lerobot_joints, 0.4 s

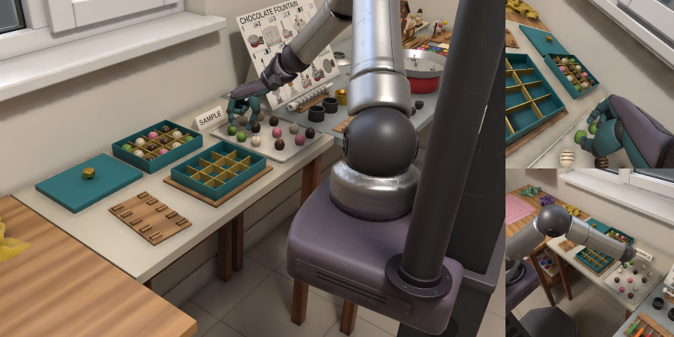R joints 64 54 22 85 42 36 -101, 521 -333 820, 9 8 -99, 96 26 11, 15, tips 15 26 125, 15 67 125, 6 44 74, -10 40 67, -22 39 60. Torso joints 631. Camera -114 718 1430, 42 -74 -52, -86 -50 2
{"j1.pos": 63.9, "j2.pos": 53.7, "j3.pos": 21.7, "j4.pos": 84.6, "j5.pos": 42.4, "j6.pos": 36.3, "j7.pos": -100.7, "grip.pos": 15, "thumb_x.pos": 14.6, "thumb_y.pos": 25.8, "thumb_z.pos": 124.6, "index_x.pos": 15.2, "index_y.pos": 67.1, "index_z.pos": 125.5, "middle_x.pos": 6.2, "middle_y.pos": 43.7, "middle_z.pos": 74.4, "ring_x.pos": -9.8, "ring_y.pos": 39.9, "ring_z.pos": 66.6, "little_x.pos": -21.7, "little_y.pos": 39.2, "little_z.pos": 60.1, "t1.pos": 631.1}

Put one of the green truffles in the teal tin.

{"j1.pos": 63.4, "j2.pos": 53.6, "j3.pos": 20.9, "j4.pos": 84.0, "j5.pos": 42.7, "j6.pos": 35.4, "j7.pos": -98.7, "grip.pos": 15, "thumb_x.pos": 14.6, "thumb_y.pos": 25.5, "thumb_z.pos": 124.8, "index_x.pos": 14.7, "index_y.pos": 67.3, "index_z.pos": 125.6, "middle_x.pos": 6.1, "middle_y.pos": 43.6, "middle_z.pos": 74.8, "ring_x.pos": -9.8, "ring_y.pos": 39.9, "ring_z.pos": 65.6, "little_x.pos": -21.5, "little_y.pos": 39.2, "little_z.pos": 60.2, "t1.pos": 631.1}
